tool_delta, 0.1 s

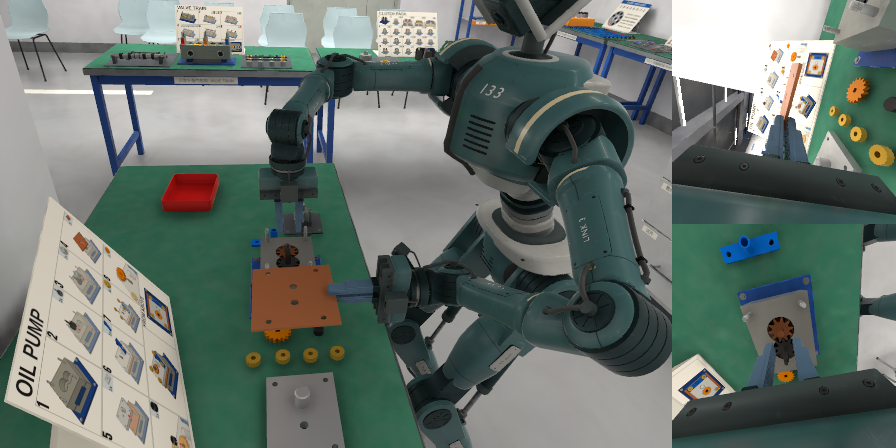R -74 494 793, 1 100 0, 99 -1 14, 26. L 20 494 587, -99 1 -13, 1 100 -1, 4. Base. Camera 638, 2 52 85, 100 -4 0

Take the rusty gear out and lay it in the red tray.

R501499512500500500500 L500498500502500500496 B500500500
